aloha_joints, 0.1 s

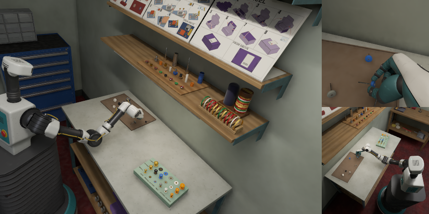R joints 53 27 74 41 -77 28, 686 -370 73, 18 54 -82, 93 -36 -3, 4, tips 15 32 124, 16 59 125, 7 44 70, -10 41 63, -21 40 56. Torso joints 238. Base. Camera -542 -1162 1189, 75 35 -57, 50 -86 13
[0.926, 0.479, 1.285, 0.715, -1.340, 0.485, 0.04, 0.015, 0.032, 0.124, 0.016, 0.059, 0.125, 0.007, 0.044, 0.070, -0.010, 0.041, 0.063, -0.021, 0.040, 0.056, 0.238, 0.000, 0.000, 0.000]

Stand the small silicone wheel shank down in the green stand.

[0.916, 0.573, 1.391, 0.659, -1.517, 0.563, 0.00, 0.015, 0.035, 0.124, 0.016, 0.056, 0.124, 0.007, 0.043, 0.070, -0.010, 0.041, 0.062, -0.020, 0.039, 0.056, 0.238, 0.000, 0.000, 0.000]
